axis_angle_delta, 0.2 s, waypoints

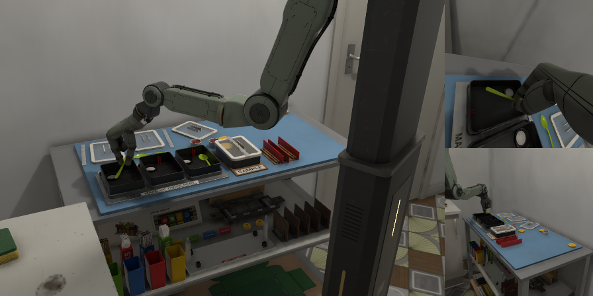R 633 174 909, 0 0 -100, 92 39 0, 0, tips 19 44 149, 22 65 151, 8 53 87, -13 48 77. Base. Camera -414 986 1599, 55 -70 -45, -78 -62 1

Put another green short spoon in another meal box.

position: 0.0 -0.2 -1.1; rotation: 0.74 0.33 -0.58 0.9; thumb: 0.0 0.3 -0.1; index: 0.0 -0.4 -0.1; middle: 0.0 0.0 0.0; ring: 0.0 0.0 0.0
